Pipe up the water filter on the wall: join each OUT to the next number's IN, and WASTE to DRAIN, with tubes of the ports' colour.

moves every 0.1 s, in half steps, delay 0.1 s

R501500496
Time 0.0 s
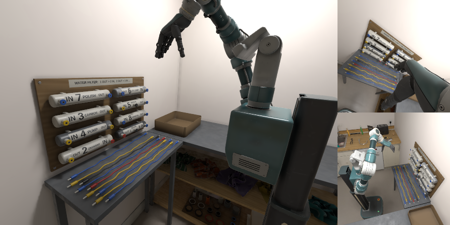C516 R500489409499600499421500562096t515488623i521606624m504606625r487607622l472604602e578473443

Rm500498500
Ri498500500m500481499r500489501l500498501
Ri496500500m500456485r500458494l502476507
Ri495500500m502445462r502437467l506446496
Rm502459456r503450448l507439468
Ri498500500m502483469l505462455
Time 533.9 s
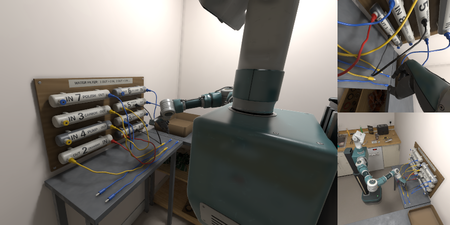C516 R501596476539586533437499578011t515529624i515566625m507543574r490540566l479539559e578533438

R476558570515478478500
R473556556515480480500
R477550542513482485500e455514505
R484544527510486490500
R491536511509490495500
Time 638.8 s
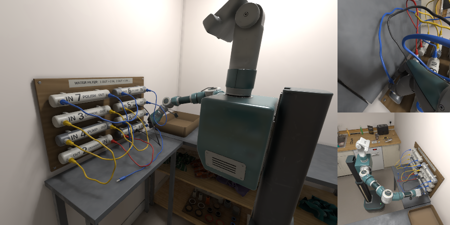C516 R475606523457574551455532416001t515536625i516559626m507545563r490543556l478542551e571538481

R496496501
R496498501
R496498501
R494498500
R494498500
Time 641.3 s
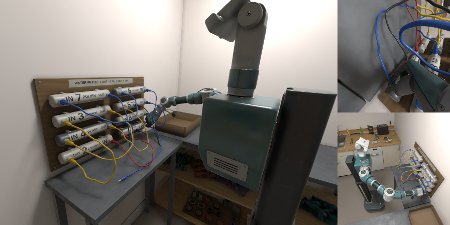C516 R470606525458574552455532417000t518537624i516558626m507545563r490543556l478542551e564540480

R480500508
R480500508
hold
hold
hold
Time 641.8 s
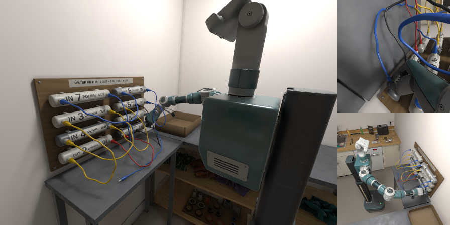C516 R470606525458574552455532417000t522537624i516557625m507545563r490543556l478542551e563540480

hold
R493502501t498520492i503481492
R500500497t499502500i500498500
R506502494t500499500i500501500e516492502
R514504492t500499500i500502500
R527506485t500499499
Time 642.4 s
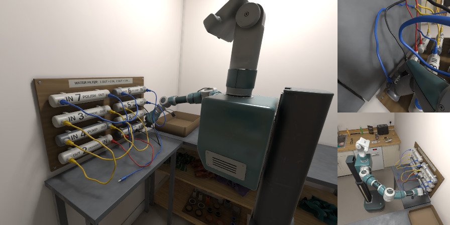C516 R470606525457574552455532417003t522534625i516558626m507545563r490543556l478542551e565539480

R537510481t501499499i500503500
R529504486t501499499
Rt499498500m500500502r500499501l500499501
Rt496499500m500498504r500498504l500498504
Rt494499500m500499507r500499504l500499503
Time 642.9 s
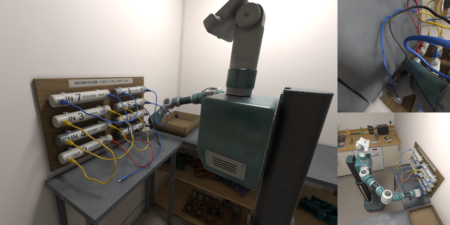C516 R476607523457574552454532417006t522532624i516562625m507544564r490542557l478541552e572538481

Rm500500504r500499503l501498503
Rt497500500m500500503r500499505l501499504
Rm500500502r500499505
Rr500500504l500501503
Rt499502500i500496500m499500505l500500502
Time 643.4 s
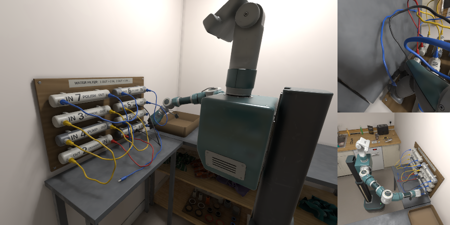C516 R476608523457574552454532417006t516531624i516562626m507543570r490540565l479539558e572539481

Rt499504500i500495500
Ri500495500
Rt500503500i501494500
Rt500503501i501494500
Rt500503500i501494499
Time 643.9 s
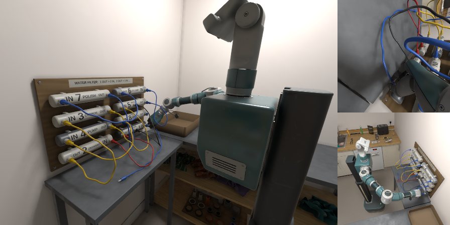C516 R476608523457574552455532417000t515536624i516555626m506543575r490540566l479539560e572539481

Rt500504500i501493498
Rt500506500i501492498
Ri500497499
Rt500508497i501489496m500500499
Rt502519492i504477491m501500497r500500498l500501498
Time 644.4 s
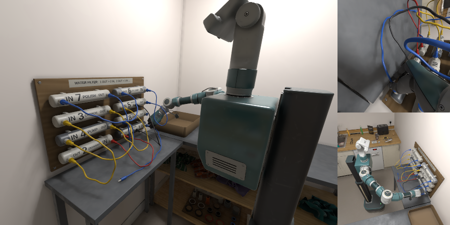C516 R476607523457574552454532417000t515538625i516556627m506543575r490540566l479539560e572538481

Rt502521491i505474489r500500497l501500497
Rt501517494i504480493m500500497l501500497
R497496497i503482493m500500497r500500497l501501498
R494494497t501515495i503484494m500500497r500500497l500501498
R490496498t501516494i503483493m500500497
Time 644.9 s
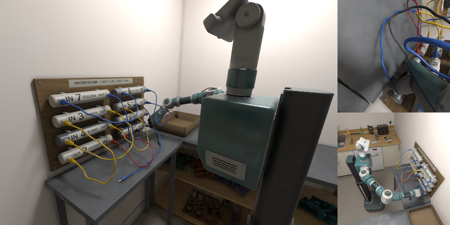C516 R475607523457574552454532417000t517537625i519553626m506543570r490540562l479540556e572538481

R492498497t499518494i500482493r500501498l500501498
Rt499514496i501486495m500501499l500500499
Rt499512496i500487495
R493498498t498511496i499489496m500500501r499500501l500500501
Rt499512496i500488496
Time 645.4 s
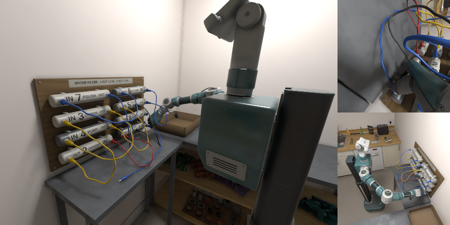C516 R475607523457574552454532417000t517537625i518552626m506544568r490541560l479540554e571538481

Rt500514496i502488496
Rt500515495i502487495
R492496500t500516495i502485494
R489498500t499517494i501484493m500500499
R484498498t499518494i501482493r500500499
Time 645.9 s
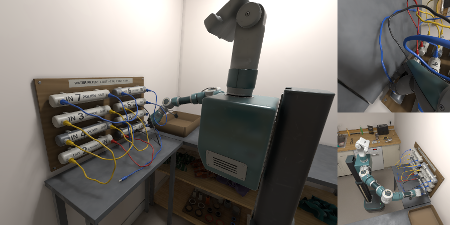C516 R475608523458574552455532417000t517537625i517553626m506543568r490541561l478541555e571539481

R480496500t500519493i502481492l501500499
R479496501
R482498501t497521493i498481492m500501499
R480498502t498521492i499480491r500501499
Rt499522491i501478490l500500499
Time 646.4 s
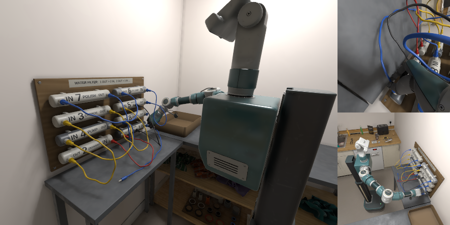C516 R474608522458575552454532417000t518537625i519552626m506544567r490541560l479540554e569539481

Rt500524491i503477490m500500499
Ri504476489r500500499
Rt502526490i505476489m500500499
Rt501527489i504475488m500500499r500501499l500501499
Rt501528488i504474487m500500498r500501499
R477492505t502529488i505473487r500501499
R477488505t502530487i505472485r500500499
R476490504t502531487i505471485r500500499l501500499
